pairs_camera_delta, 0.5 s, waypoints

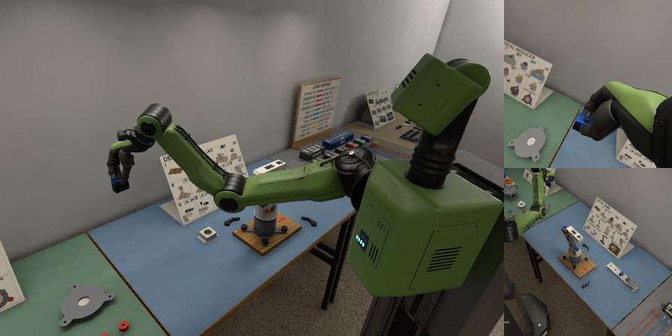R -370 28 859, -22 93 30, -75 -36 55, 15, tips 16 32 124, 24 62 125, 6 62 125, -10 42 56. Base. Camera 826, 6 -88 -46

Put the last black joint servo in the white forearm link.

position x=+1 y=+0 z=-1 rotation rx=-0.1 ry=+0.0 rz=+0.0 grip=-14 thumb thumb_x=+1 thumb_y=+19 thumb_z=-7 index index_x=-1 index_y=-9 index_z=-3 middle middle_x=-1 middle_y=-11 middle_z=-5 ring ring_x=+0 ring_y=+0 ring_z=+1 | base forward=-141 left=-11 turn_left=+8.9
